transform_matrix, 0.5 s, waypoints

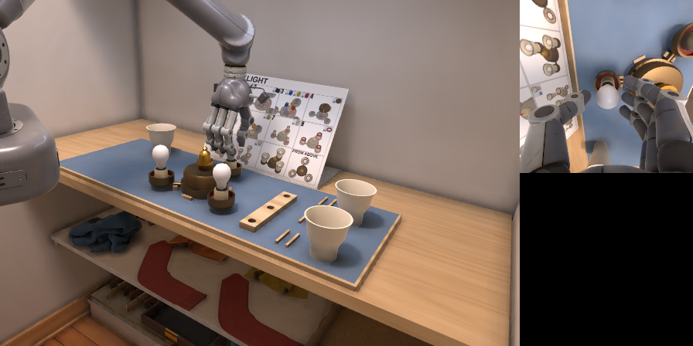R 633 194 117, 0 0 -100, -95 -32 0, 53, tips 0 -39 176, 30 37 178, 0 37 178, -30 37 178. Base. Camera 77 -646 440, 57 73 -38, 80 -60 6
matrix: 0.324 -0.946 -0.002 0.633 -0.946 -0.324 0.001 0.194 -0.002 0.002 -1.000 0.117; gripper: 0.053; thumb: 0.000 -0.039 0.176; index: 0.030 0.037 0.178; middle: 0.000 0.037 0.178; ring: -0.030 0.037 0.178
base: 0.000 0.000 0.000

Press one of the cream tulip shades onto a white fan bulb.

matrix: 0.501 -0.866 -0.001 0.620 -0.866 -0.501 0.002 0.241 -0.002 0.000 -1.000 0.152; gripper: 0.103; thumb: 0.000 -0.064 0.176; index: 0.030 0.063 0.178; middle: 0.000 0.061 0.178; ring: -0.030 0.063 0.178
